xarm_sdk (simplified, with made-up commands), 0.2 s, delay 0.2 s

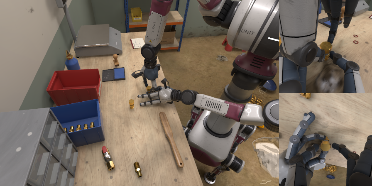R 347 -394 958, 0 0 -100, -38 -93 0, 34, tips 0 -27 145, 23 102 129, 0 25 146, -23 100 132. L 349 -389 926, 6 -92 -38, -100 -4 -8, 14, tips 0 17 143, 23 -78 145, 0 -14 145, -23 -87 141. Camera 870 -47 1575, -54 -43 -73, -61 79 -1
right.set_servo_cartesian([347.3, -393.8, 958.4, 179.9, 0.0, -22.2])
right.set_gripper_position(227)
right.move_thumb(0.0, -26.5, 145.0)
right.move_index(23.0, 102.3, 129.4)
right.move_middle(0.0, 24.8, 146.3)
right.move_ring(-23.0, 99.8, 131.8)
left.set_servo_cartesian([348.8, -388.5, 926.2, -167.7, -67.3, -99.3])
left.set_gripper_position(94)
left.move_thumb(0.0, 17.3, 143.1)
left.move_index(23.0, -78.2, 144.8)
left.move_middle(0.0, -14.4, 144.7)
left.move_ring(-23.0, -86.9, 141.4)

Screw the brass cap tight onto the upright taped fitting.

right.set_servo_cartesian([347.4, -393.5, 958.8, 179.9, 0.0, 10.2])
right.set_gripper_position(170)
right.move_thumb(0.0, -22.5, 144.5)
right.move_index(23.0, 102.5, 129.1)
right.move_middle(0.0, 20.4, 145.8)
right.move_ring(-23.0, 102.2, 129.3)
left.set_servo_cartesian([348.9, -388.1, 926.5, -167.7, -67.3, -99.3])
left.set_gripper_position(0)
left.move_thumb(0.0, -9.6, 129.1)
left.move_index(23.0, -77.8, 144.9)
left.move_middle(0.0, 25.0, 119.5)
left.move_ring(-23.0, -88.8, 140.1)
